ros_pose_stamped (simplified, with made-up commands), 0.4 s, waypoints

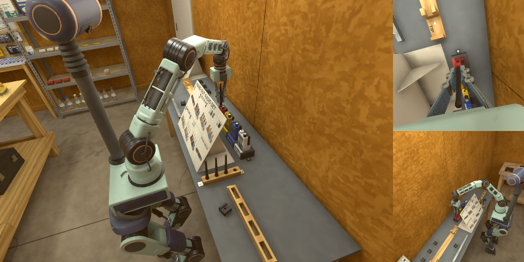R 502 332 1017, 0 1 -100, 100 0 0, 13. Base. Camera 113 -617 1590, 19 77 -61, 95 -30 -9
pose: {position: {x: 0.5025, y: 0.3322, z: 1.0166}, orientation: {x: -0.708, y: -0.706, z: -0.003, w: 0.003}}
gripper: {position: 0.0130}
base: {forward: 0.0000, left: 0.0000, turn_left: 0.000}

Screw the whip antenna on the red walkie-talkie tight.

pose: {position: {x: 0.5023, y: 0.3314, z: 1.0176}, orientation: {x: -0.949, y: -0.317, z: 0.000, w: 0.003}}
gripper: {position: 0.0002}
base: {forward: 0.0000, left: 0.0001, turn_left: 0.000}
